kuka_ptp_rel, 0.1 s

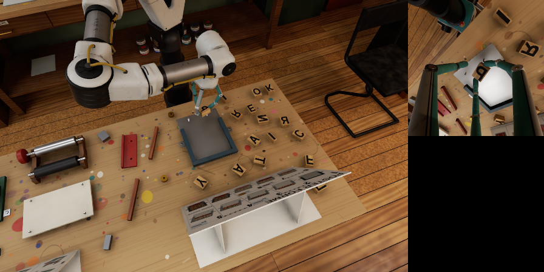R joints 84 44 -100 119 -97 86 -100, 342 -129 63, -11 -9 -99, 99 -9 -10, 47, tips 0 -29 199, 26 14 199, -26 14 199. Torso joints 428. Base. Camera 821 -553 839, -41 36 -84, 70 72 -3

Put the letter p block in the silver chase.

PTP_REL {A1 -0.89, A2 3.45, A3 1.09, A4 -0.39, A5 0.03, A6 -2.49, A7 6.35}
GRIP(31.9)
